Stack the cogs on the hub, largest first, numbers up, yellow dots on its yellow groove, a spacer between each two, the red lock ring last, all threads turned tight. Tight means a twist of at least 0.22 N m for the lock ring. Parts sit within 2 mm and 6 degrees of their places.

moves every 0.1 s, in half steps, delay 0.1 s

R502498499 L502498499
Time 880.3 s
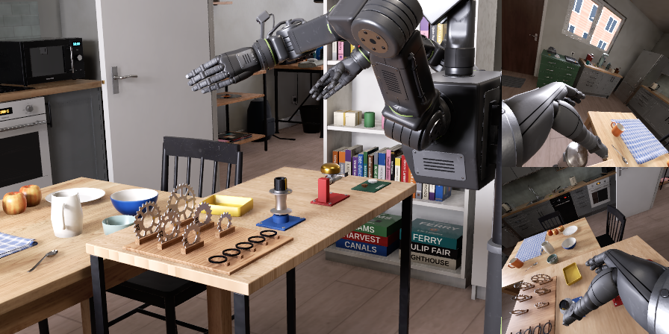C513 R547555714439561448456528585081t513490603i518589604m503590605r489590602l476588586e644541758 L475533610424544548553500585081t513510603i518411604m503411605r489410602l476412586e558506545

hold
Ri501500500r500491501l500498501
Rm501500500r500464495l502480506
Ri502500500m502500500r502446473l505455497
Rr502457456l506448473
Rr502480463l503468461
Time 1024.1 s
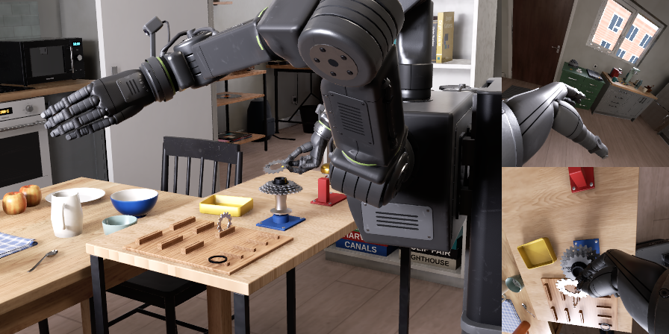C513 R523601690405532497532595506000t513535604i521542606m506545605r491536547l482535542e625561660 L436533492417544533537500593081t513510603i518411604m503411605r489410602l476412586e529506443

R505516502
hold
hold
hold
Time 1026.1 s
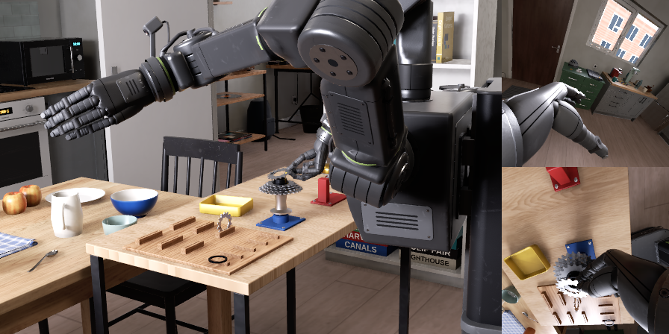C513 R524605690405532500532595496000t513535604i521542606m506545605r491536547l482535542e625561660 L436533492417545533537500593081t513510603i518411604m503411605r489410602l476412586e529506443

R501508497t508531482i494484492
R501504497
hold
hold
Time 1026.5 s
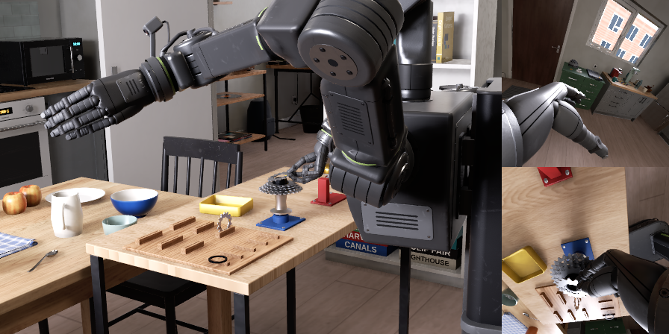C513 R524607690405531500531594488000t514535604i521543606m506545604r491536547l482535542e624561660 L436533492417545533537500593081t513510603i518411604m503411605r489410602l476412586e529506443

Rt505524488i495487494m498489494
Rt502509497i498496498m499496498
Rt500499500i499501500m501500500
Rt500499500i499501500m502501500
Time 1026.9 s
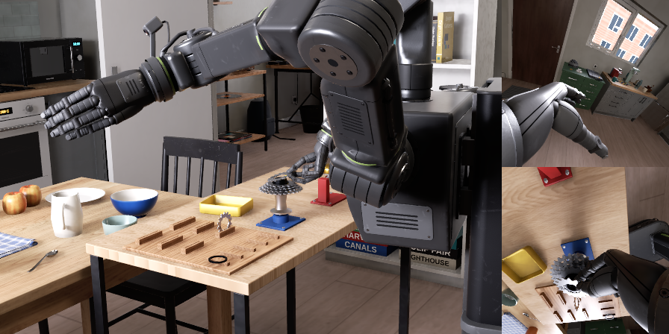C513 R524607690405531500531594488000t514534605i522544606m505545605r491536547l482535542e624561660 L436533492417545533537500593081t513510603i518411604m503411605r489410602l476412586e529506443

Rt500499500i500501500m501502500
Rt500499500i500502500m500503500
Rt500497500i499504500m500504500
hold
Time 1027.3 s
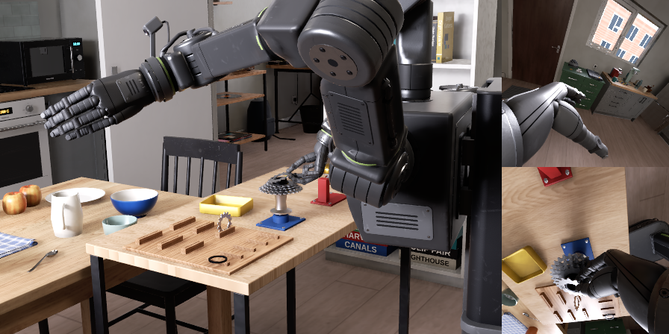C513 R524607690405531500531594488003t513532605i521546606m506549605r491536547l482535542e624561660 L436533492417545533537500593081t513510603i518411604m503411605r489410602l476412586e529506443

Ri500502500m500500499
Ri500502500m500498500r500500502l500499501
Rr500500503l501498505
R506498499i499500500m499499501r501497504l500499503
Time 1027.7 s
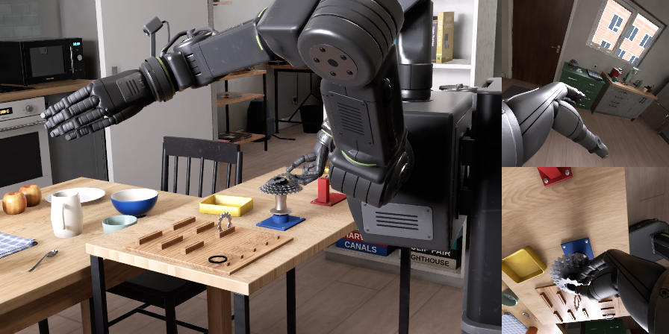C513 R524607690405531500531594488007t513530605i521549606m506549605r491536548l482535543e624561660 L436533492417545533537500593081t513510603i518411604m503411605r489410602l476412586e529506443

R511498499r500498505l500499502
R517496498l500500501
R523496497t499500500
R529492499r500500502l500500501
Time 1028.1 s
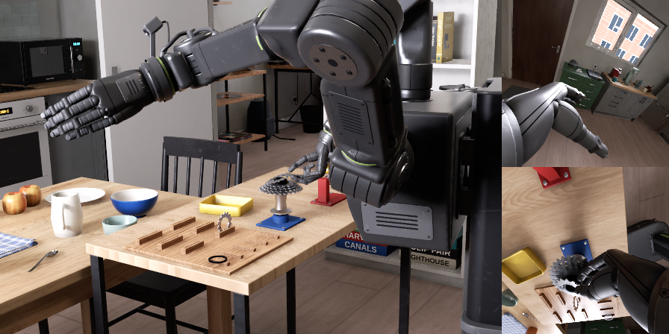C513 R525607690405531500531594488006t513530605i520549606m505548605r491534553l482534546e625561660 L436533492417545533537500593081t513510603i518411604m503411605r489410602l476412586e529506443

R531490500503498501500t499499500i500502500m500502500l500500501
R528486501515486503500t500497500i500503500m500503500l500500501
R523488502530474507500t500499500i500501500m500502500r500500501l500500501
R515488503546462510500t500494500i500506500m500506500l500500501
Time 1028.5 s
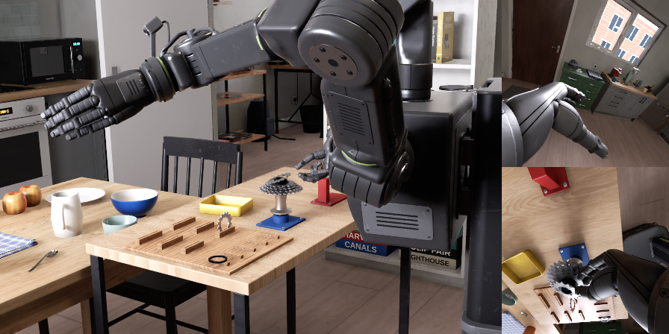C513 R531605690405530496530595498010t512528605i520551606m505551605r491534555l481534548e630561656 L436533492417544533537500593081t513510603i518411604m503411605r489410602l476412586e529506443

R506490504553456511500t500499500i500501500m500501500l500500501
R502492504558452513500t500494500i500506500m500506500l501500501e514510488
R500492504560450512500t500490500i500510500m500510500e514514488
R503492505560450512500t500485500i500515500m500515500
